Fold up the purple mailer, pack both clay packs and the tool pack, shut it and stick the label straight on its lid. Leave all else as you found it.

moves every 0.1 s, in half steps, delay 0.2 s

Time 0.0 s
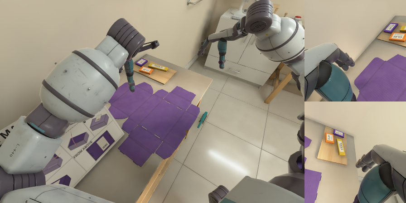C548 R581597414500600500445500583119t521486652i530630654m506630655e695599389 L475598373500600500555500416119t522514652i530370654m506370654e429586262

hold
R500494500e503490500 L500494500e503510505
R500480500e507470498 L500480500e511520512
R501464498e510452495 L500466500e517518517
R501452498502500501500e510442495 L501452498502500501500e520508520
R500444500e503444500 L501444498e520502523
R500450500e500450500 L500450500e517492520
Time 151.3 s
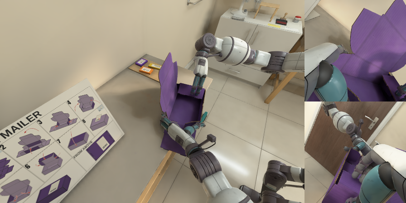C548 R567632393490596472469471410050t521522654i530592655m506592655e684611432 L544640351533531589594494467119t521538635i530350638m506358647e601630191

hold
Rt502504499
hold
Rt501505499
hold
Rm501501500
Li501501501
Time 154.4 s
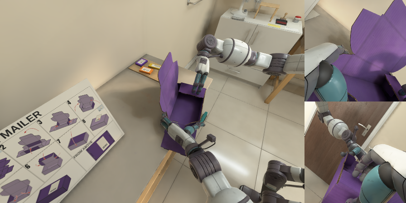C548 R568631393486592462468460414055t521521652i530596655m506596655e688614432 L544640351533531589594494467119t521536637i531352640m506361649e600629191

hold
Rt501502501
hold
Rt501502501
Li499501501
Rt500502500
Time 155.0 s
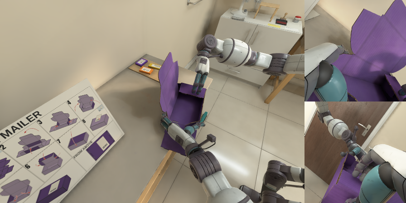C548 R568631393486592462468460414055t522520653i530596655m506596655e688614432 L544640351533531589594494467119t521536637i531352640m506361649e600629191

hold
hold
hold
Rt500502499
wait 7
Lm499501500
hold
hold
hold
Rt501501500
Lt500499501
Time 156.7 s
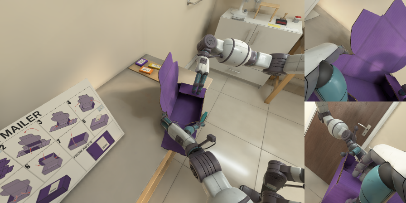C548 R568631393486592462468460414055t521520653i530596655m506596655e688614432 L544640351533531589594494467119t521536637i530352641m505361649e601629191

Lm500501500
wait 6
Rt500502501
Lt500499500m500499500
Lt500500499i500499500
Rt500502500 Lt500501498i500499499m500499499
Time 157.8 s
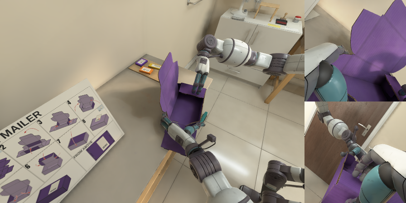C548 R568631393486592462468460414056t521519653i530596655m506596655e688614432 L544640351533531589594494467119t521536638i530352641m505361649e601629191

Li500498498m500499498
Lt500501498i500498498m500498498
Rt500502499 Lt501505495i500494494m500494496
Lt501507494i500490490m500488491
Lt501507495i499489490m501489491
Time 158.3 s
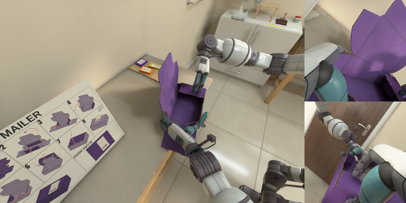C548 R568631393486592462468460414056t521519654i530596655m506596655e688614432 L544640351533531589594494467119t520539634i530349638m505359647e601629191

Lt502506495i499493494m501489490
Li500500501m501492493
Rt500502500 Li500503504
hold
Lt501501499i500501500
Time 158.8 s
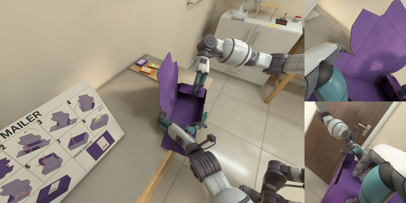C548 R568631393486592462468460414056t521520653i530596655m506596655e688614432 L544640351533531589594494467119t521545629i530339629m506343634e601630191

Lt500497502i500501500m500501501
Lt500496503i500501500m500502501
L503500503i500502501
L505500506i500502502m500501501
L507500510t500498502m500501501
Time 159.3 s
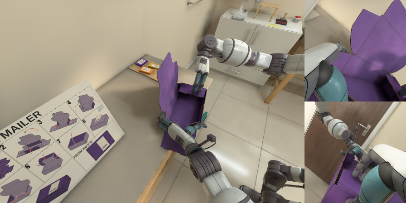C548 R568631393486592462468460414056t521520653i530596655m506596655e688614432 L544640351533531589594494467119t521543631i530342631m506343634e601630191

L508500514501500502500
Rt501504499 L510500513t501499500
R499500498498500501500t501506499 L510502513t501499500
L509502511
Rt501506500i500499500m500499500 Lt501500500i500499500
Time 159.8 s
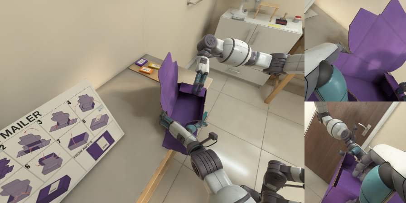C548 R568631394486592463468460414059t521516653i530596655m506596655e689614432 L545639353533531589594495467119t520542632i530343632m506344635e602632193

Rt501508500i500496500m500498500 Lt501497502i500502501m500501501
Rt501511499i500494499m500497499 L502502505
Rt501509499i500497499m500498499 L504502505t501497503i500503502
Rt501509500 Lm500501501
Lt502497503
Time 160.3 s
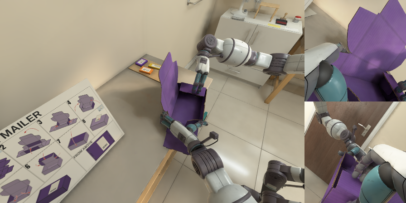C548 R568631394486591462468460414058t521515653i530591654m506594654e689614432 L547639354533531589594495466119t520541632i530344633m506345635e602632193

L505504506t502496502i500502501m500501501
Rt501508500 Lt502496503i500502502m500501501
Lm500501501
L502502505
hold
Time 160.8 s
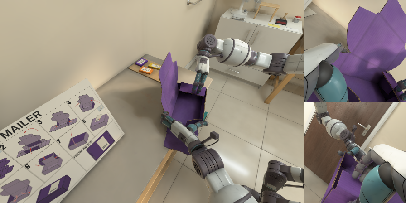C548 R568631394486592462468460414058t520514653i530591654m506594654e689614432 L547639354534531589594495466119t520540633i530345634m506346637e603633193

Lt501496502i499502501m500501501
hold
hold
hold
Rt501507500i500505501m500503501
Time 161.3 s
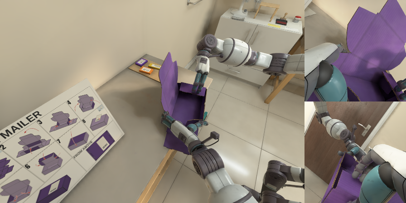C548 R568631394486592462468460414058t520514653i530591654m506594654e689614432 L547639354534531589594495466119t520539633i530346635m506347638e603632193

Rt501508500
Rt502509500
Rt502511500i500501500
Rt502512500
Rt502513500 L502504505
Rt502514499
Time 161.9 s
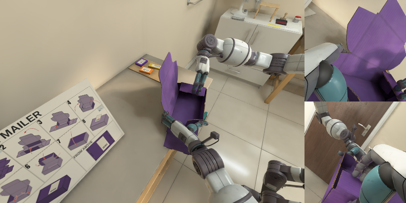C548 R568631394486592462468460414062t520514653i530596655m506596655e689614432 L547639354534531589594495466119t520539633i530346635m506347638e602632193

R499502494t503515499
Rt503515499
Rt503516499
hold
Rt503517498 L502504504
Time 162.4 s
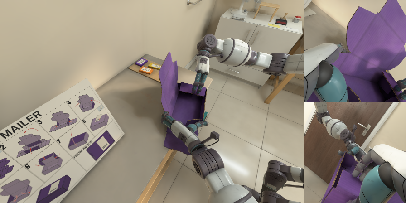C548 R569631394486592462468460414060t521516654i530596655m506597655e689614432 L547639354534531589594495466119t520539634i530346635m506347638e602632193

Rt503517498 L500504500
Rt503517498 L501504497
Rt503516498m500499500 L500504496
L501504497
hold
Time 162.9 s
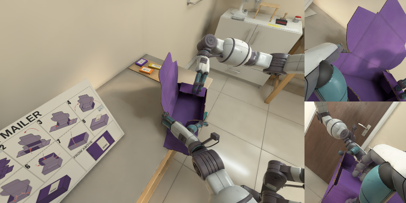C548 R569631394486592462468460414056t522520653i530596655m506597655e689614432 L547639353534531589594495466119t520539634i530346635m506347638e602631192

Li500501501
Rt502512499
Rt502511499m500498499
hold
Rt501510499
hold
Rt501509499m501499500
hold
Rt501508499
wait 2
Rm499500501
Rt501507500m499501501
hold
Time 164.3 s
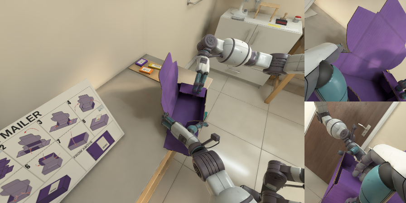C548 R569631394486591462468460414054t522522653i530596655m506595654e689614432 L547639352534531589594495466119t520538634i530346635m506347638e602631191

hold
hold
hold
hold
R499502498t502508499
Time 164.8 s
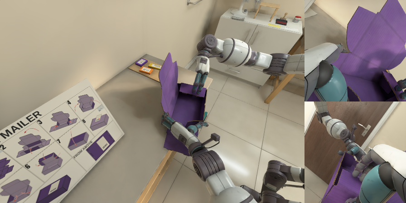C548 R569631394486591462468460414055t521520654i530596655m506596655e689614432 L547639352534531589594495466119t520538634i530346636m506347638e603631191

R501502502
R502500504 Lt501497502
R502500504t501506499 L501502502
Rm500500499
Lt501498502
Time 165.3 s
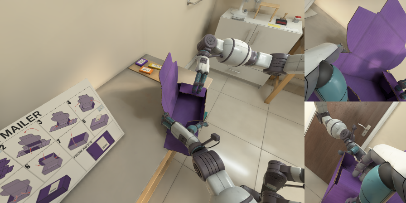C548 R569631394486591462468459414054t521522653i530596655m506596655e689614432 L547639352534531589594495466119t520538634i530346636m506347638e603631191

Rt501504499
Rt501503500
Rt501502500 Lm500501501
Lt501498502i500502502
hold
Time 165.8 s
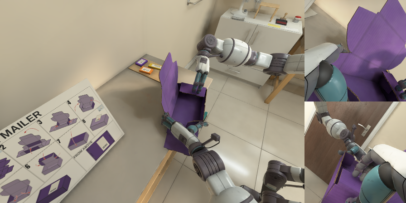C548 R569631395486591462468459415053t521522653i530596655m506596654e689614432 L547639352534531589594495466119t520538635i530347636m506347638e603632192

Rt502502500 Lt501497502
Lm500501501
Rt501502500 Li499502501
Rt501502500
Rt501502500
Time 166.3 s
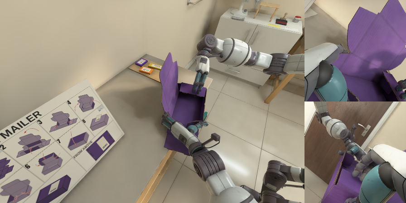C548 R569631395486591462468459415055t522521653i530596655m506596654e689614432 L547639352533531589594495467119t520537636i530347637m506348639e603632192

hold
hold
Rt500502500 Lt500498501
hold
Li500501501
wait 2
Li500502501
hold
Lt500498502
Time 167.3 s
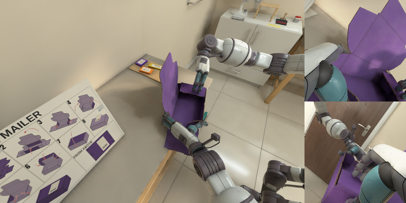C548 R569631395486591462468459415056t521520653i530596655m506596654e689614432 L547639352533531589594495467119t520536636i530348637m506349640e603632192

hold
L501502502500500500500
Lm500501500
hold
hold
Rt501503499
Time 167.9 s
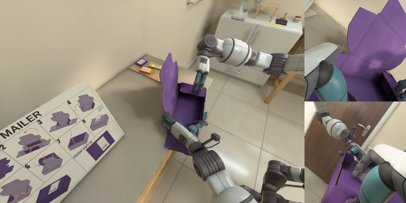C548 R569631395486591462468459415056t521519653i530596655m506596654e689614432 L547639352534531589594495466119t520536637i530349638m506350640e603632192

hold
hold
Rt500503500
hold
Lt500499500
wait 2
L499502498t502497502
Rt500504500 L498502496
L498500496
L498500496
Lt500499501
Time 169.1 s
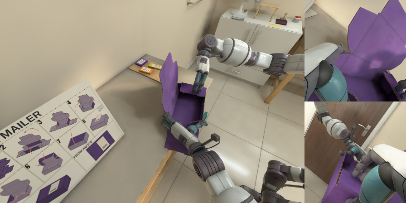C548 R569631395486591462468459415056t521520653i530596655m506596654e689614432 L547639352534531589594495466119t521535637i530349638m506350640e603631191

hold
Rt500501500
L499500498
hold
hold
